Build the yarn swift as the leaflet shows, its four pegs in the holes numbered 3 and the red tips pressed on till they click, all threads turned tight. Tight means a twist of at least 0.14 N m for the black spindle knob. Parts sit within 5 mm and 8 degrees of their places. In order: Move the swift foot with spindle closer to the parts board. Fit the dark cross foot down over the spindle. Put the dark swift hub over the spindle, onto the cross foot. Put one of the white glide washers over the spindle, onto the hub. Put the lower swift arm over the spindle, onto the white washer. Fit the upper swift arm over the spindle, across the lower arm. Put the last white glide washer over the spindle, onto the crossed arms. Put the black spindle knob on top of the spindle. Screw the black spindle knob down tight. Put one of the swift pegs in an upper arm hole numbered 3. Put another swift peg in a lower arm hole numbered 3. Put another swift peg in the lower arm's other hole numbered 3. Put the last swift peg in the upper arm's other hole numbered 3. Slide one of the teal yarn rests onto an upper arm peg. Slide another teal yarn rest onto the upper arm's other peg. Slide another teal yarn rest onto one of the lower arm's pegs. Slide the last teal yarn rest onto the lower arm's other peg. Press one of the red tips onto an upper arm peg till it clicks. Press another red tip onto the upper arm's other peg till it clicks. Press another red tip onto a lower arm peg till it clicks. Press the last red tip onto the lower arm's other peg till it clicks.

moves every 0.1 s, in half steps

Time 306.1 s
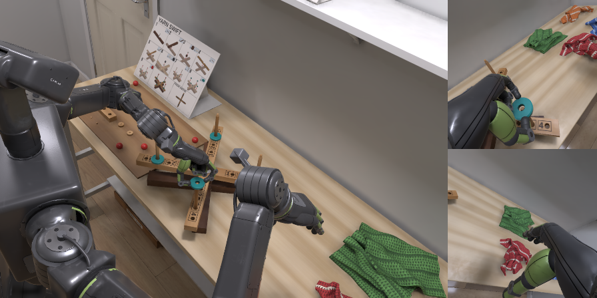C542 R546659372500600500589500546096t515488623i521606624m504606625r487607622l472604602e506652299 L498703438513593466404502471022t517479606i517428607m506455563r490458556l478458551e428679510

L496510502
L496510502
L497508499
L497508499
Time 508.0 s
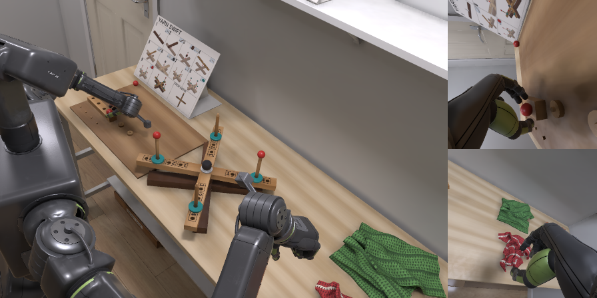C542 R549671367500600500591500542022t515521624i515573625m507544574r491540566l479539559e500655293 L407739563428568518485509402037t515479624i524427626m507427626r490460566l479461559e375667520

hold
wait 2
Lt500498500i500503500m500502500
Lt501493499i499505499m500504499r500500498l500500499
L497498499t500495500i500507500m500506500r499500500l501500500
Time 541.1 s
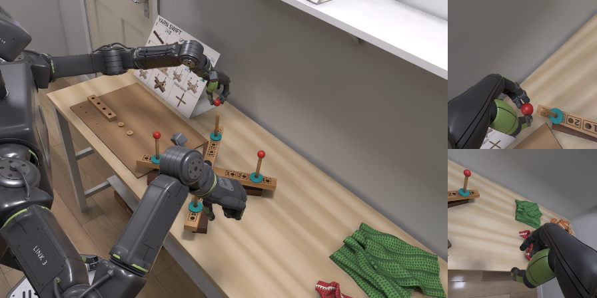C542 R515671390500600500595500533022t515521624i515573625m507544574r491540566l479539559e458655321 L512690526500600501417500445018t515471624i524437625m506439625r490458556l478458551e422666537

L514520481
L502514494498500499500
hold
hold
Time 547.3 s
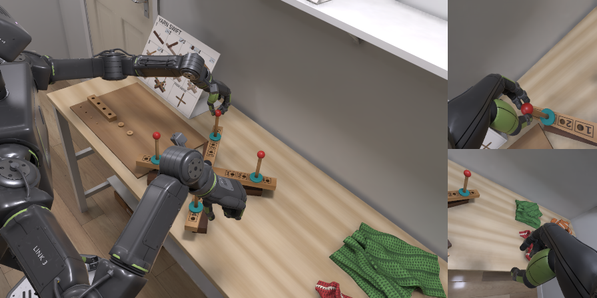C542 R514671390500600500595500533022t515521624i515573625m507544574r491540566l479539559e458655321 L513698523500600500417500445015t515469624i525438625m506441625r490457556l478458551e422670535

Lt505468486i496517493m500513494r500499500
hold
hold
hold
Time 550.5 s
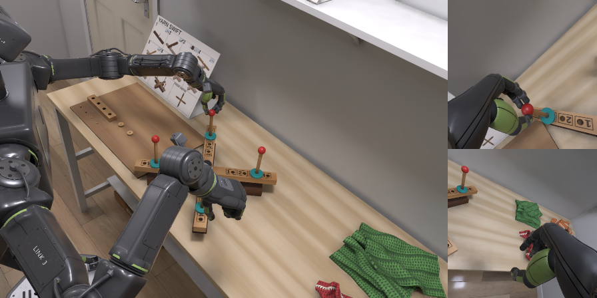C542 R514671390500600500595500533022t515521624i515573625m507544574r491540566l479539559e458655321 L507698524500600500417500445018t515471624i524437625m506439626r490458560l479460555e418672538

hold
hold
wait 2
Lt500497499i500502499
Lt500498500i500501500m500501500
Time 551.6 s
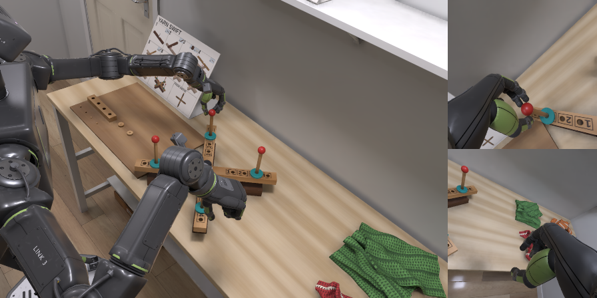C542 R514671390500600500595500533022t515521624i515573625m507544574r491540566l479539559e458655321 L507698524500600500417500445028t515475624i524432625m506434626r490458561l479460555e418672538

Lr500502503
Lt500501500i500498500m500498499r500501503l500500502
L497486500t500502500i500498500m500497499
L496470502i500498500r500500502
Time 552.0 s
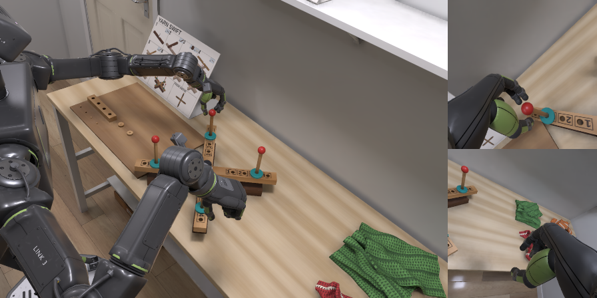C542 R514671390500600500595500533022t515521624i515573625m507544574r491540566l479539559e458655321 L507697524500600500417500445033t515477624i524429625m506429625r490460565l478460558e419671538

L488450505m500499500l500500501e501472508
L474436512t500502500i500498500m500498500
L448448526500502500500t500507500i500493500m500493500
L422472538499506502500t500507500l501501501
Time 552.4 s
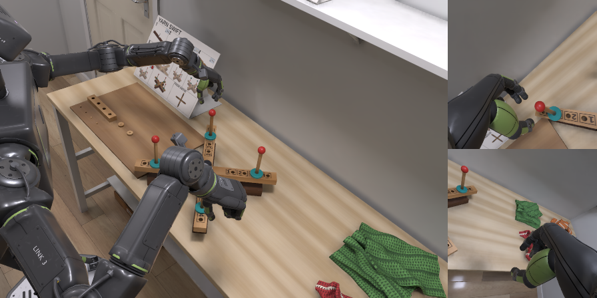C542 R515671390500600500595500533022t515521624i515573625m507544574r491540566l479539559e458655321 L502686526500600501416501446039t515480624i524426625m506425625r490460566l478460559e416666543

L407488546497506500500
L403494548498506499500
L403496548500506500500
L403496548499506502500
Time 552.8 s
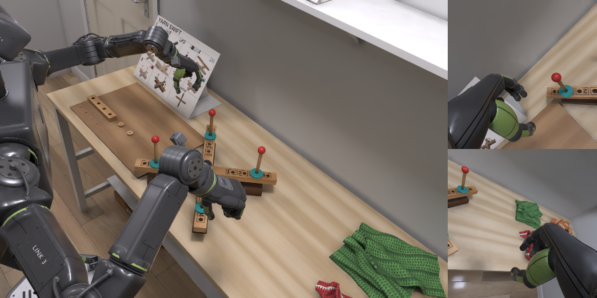C542 R514670390500600500595500533022t515521624i515573625m507544574r491540566l479539559e458655321 L482685536501600500414501449049t515485624i524421625m506421625r490460566l479461559e397668554

L404498547499506502500e395486539
L404498547500506500500e389478534
L404496547500506500500e387472524
L403494545499506502500e382464514
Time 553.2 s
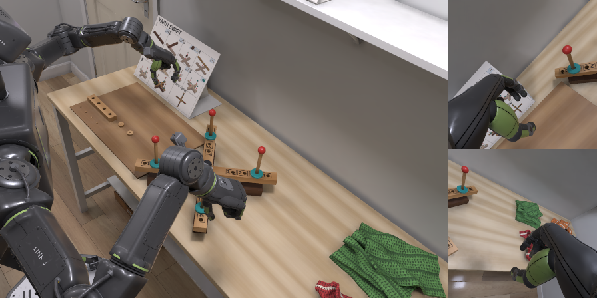C542 R514671390500600500595500533022t515521624i515573625m507544574r491540566l479539559e458656321 L461685546501600500412501453050t515485624i524421625m506420625r490460566l479461559e372663561

L404494544500506500500e375450503
L405496545500506500500
L412496543500506500500
L419496538500506500500
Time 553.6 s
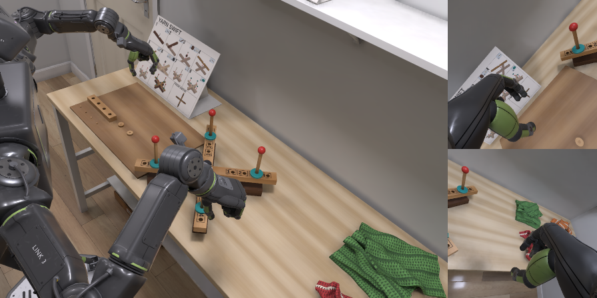C542 R514670390500600500595500533022t515521624i515573625m507544574r491540566l479539559e458655321 L441684555501600500410501457050t515485624i524421625m506420625r490460566l479461559e345650560

L434496530
L453496520499504502500
L472498511
L490498505500500500500
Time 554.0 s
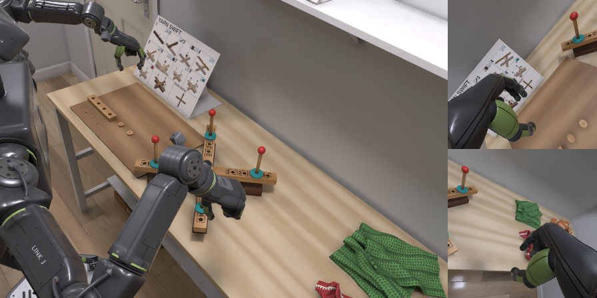C542 R514670390500600500595500533022t515521624i515573625m507544574r491540566l479539559e458655321 L431684560500600499409500460050t515485624i524421625m506420625r490460566l479461559e332639554

hold
hold
hold
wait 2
L498498496
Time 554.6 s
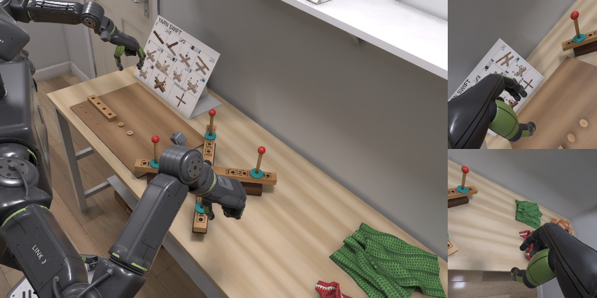C542 R514670390500600500595500533022t515521624i515573625m507544574r491540566l479539559e458655321 L431684560500600499409500459050t515485624i524421625m506420625r490460566l479461559e332638554

hold
hold
hold
hold
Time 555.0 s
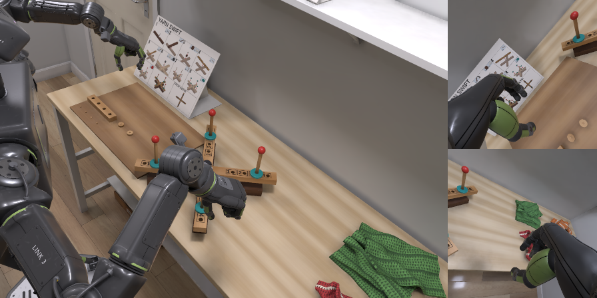C542 R514671390500600500595500533022t515521624i515573625m507544574r491540566l479539559e458655321 L431684560500600499409500459050t515485624i524421625m506420625r490460566l479461559e332638554

hold
hold
hold
hold
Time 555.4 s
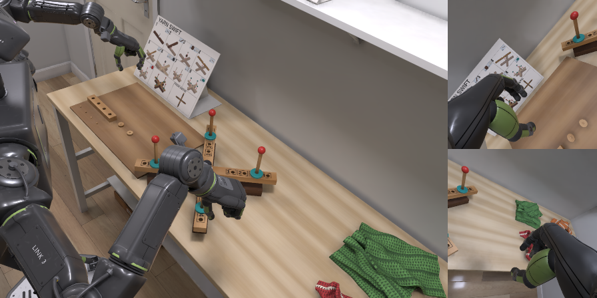C542 R514671390500600500595500533022t515521624i515573625m507544574r491540566l479539559e458655321 L431684560500600499409500459050t515485624i524421625m506420625r490460566l479461559e332638554

done
